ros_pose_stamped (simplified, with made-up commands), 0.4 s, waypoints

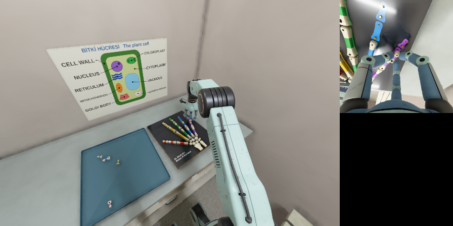R 529 -313 52, -5 -1 -100, -23 -97 2, 14, tips 0 -16 146, 12 8 146, -12 7 146. Base. Camera 52 165 646, 65 -41 -64, -53 -85 0
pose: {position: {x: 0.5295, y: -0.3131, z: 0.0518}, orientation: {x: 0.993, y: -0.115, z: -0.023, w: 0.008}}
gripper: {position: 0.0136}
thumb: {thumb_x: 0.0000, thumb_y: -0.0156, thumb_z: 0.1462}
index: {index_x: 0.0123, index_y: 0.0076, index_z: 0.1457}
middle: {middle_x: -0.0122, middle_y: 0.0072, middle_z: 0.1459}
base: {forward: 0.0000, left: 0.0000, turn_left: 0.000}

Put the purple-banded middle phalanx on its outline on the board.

pose: {position: {x: 0.5315, y: -0.3140, z: 0.0408}, orientation: {x: 0.993, y: -0.115, z: -0.031, w: 0.006}}
gripper: {position: 0.0000}
thumb: {thumb_x: 0.0000, thumb_y: -0.0116, thumb_z: 0.1444}
index: {index_x: 0.0122, index_y: 0.0045, index_z: 0.1451}
middle: {middle_x: -0.0131, middle_y: 0.0051, middle_z: 0.1459}
base: {forward: 0.0000, left: 0.0001, turn_left: 0.000}
